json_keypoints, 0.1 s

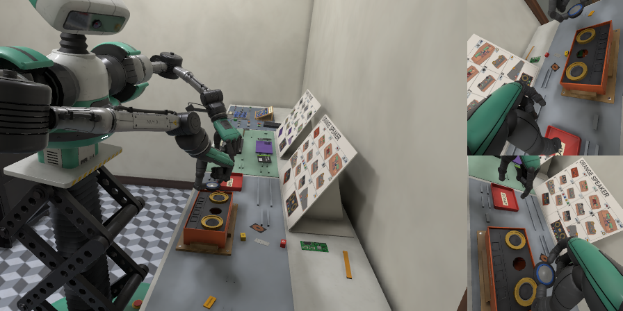R 427 -48 956, 0 0 -100, 60 80 0, 25, tips 16 19 107, 17 74 108, 6 45 63, -10 43 56, -22 42 51. L 404 212 930, 0 0 -100, -77 64 0, 41, tips 15 -9 125, 15 -85 126, 6 -43 74, -10 -40 66, -21 -39 60. Base. Camera 598 -772 1347, -15 92 -37, 98 18 5
{"right": {"points": [427.0, -48.2, 1076.3, 413.1, -66.1, 956.3, 440.0, -30.3, 956.2], "thumb": [16.5, 19.4, 106.6], "index": [16.5, 73.8, 107.7], "middle": [6.4, 44.6, 62.6], "ring": [-10.0, 43.2, 55.8], "little": [-21.8, 41.7, 51.2]}, "left": {"points": [404.4, 212.1, 1050.0, 381.1, 231.2, 930.0, 427.5, 192.2, 930.1], "thumb": [15.2, -8.6, 124.7], "index": [14.9, -85.0, 125.5], "middle": [6.3, -43.5, 73.8], "ring": [-9.6, -40.2, 65.8], "little": [-21.5, -38.7, 59.6]}, "base": [0.0, 0.0, 0.000]}

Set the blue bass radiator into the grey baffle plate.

{"right": {"points": [428.2, -6.6, 1047.4, 418.8, -18.2, 927.5, 436.4, 5.4, 927.4], "thumb": [16.4, 25.1, 104.8], "index": [17.3, 67.6, 105.1], "ring": [-10.2, 43.5, 55.6], "little": [-21.1, 41.0, 52.0]}, "left": {"points": [404.3, 212.2, 1050.4, 381.2, 231.2, 930.3, 427.4, 192.4, 930.5], "thumb": [15.0, -8.5, 124.7], "index": [14.9, -85.6, 125.5], "middle": [6.3, -43.5, 73.9], "ring": [-9.6, -40.2, 65.9], "little": [-21.0, -38.8, 59.1]}}
